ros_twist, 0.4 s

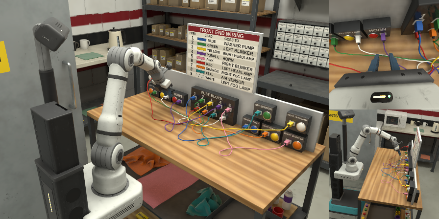R 643 218 108, 52 1 -85, 0 -100 -1, 29. Base. Camera -522 -926 748, 64 65 -41, 71 -70 0

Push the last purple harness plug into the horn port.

twist: {linear: {x: -0.222, y: -0.002, z: 0.090}, angular: {x: -0.01, y: 0.12, z: 0.00}}
gripper: {position: 0.060}
cmd_vel: {linear: {x: 0.000, y: 0.000}, angular: {z: 0.000}}
